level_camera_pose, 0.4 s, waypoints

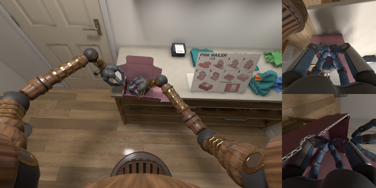R -81 828 565, -74 63 24, -20 -55 81, 2, tips 0 -13 177, 13 3 178, -3 9 178, -14 -3 179. L -147 757 570, 49 87 -3, -52 32 79, 10, tips 0 15 179, 15 0 179, 0 -15 179, -16 0 178. Base. Head 0 58. Camera 1678, 0 85 53, 100 0 0
R480707391426563524480445581002t500500500i500500500m500500500r500500500 L463689392549587497448532579010t500500500i500500500m500500500r500500500 B500500500 E500500

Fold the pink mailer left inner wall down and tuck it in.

R480707391426563524480445581000t500502499i498502499m500497498r505501498 L465690392549587497448532580009t500499500r502500500
